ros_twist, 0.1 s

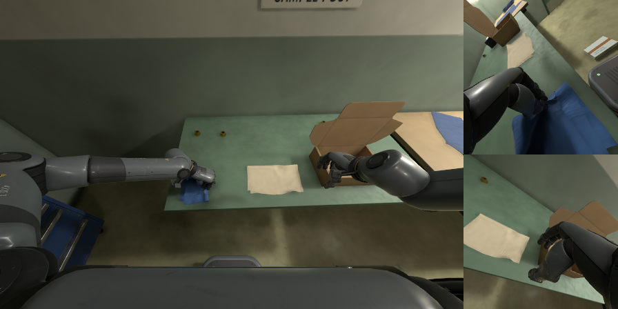R 396 -321 221, -1 2 -100, 99 -16 -1, 60, tips 17 9 123, 27 85 125, 6 86 124, -16 85 121. L 453 117 18, -1 7 -100, -9 99 7, 0, tips 17 -37 124, 24 -52 125, 6 -49 124, -13 -47 121. Base. Head 0 52. Camera 125 0 684, 62 0 -79, 0 -100 0

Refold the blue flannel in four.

right_twist: {linear: {x: 0.000, y: 0.000, z: 0.000}, angular: {x: 0.00, y: 0.00, z: 0.00}}
right_gripper: {position: 0.060}
right_thumb: {thumb_x: 0.000, thumb_y: 0.000, thumb_z: 0.000}
right_index: {index_x: 0.000, index_y: 0.000, index_z: 0.000}
right_middle: {middle_x: 0.000, middle_y: 0.000, middle_z: 0.000}
right_ring: {ring_x: 0.000, ring_y: 0.000, ring_z: 0.000}
left_twist: {linear: {x: 0.006, y: 0.005, z: 0.039}, angular: {x: 0.00, y: 0.00, z: 0.00}}
left_gripper: {position: 0.000}
left_thumb: {thumb_x: 0.000, thumb_y: 0.000, thumb_z: 0.000}
left_index: {index_x: 0.000, index_y: 0.000, index_z: 0.000}
left_middle: {middle_x: 0.000, middle_y: 0.000, middle_z: 0.000}
left_ring: {ring_x: 0.000, ring_y: 0.000, ring_z: 0.000}
cmd_vel: {linear: {x: 0.000, y: 0.000}, angular: {z: 0.00}}
head: {pan: 0.00, tilt: 0.00}
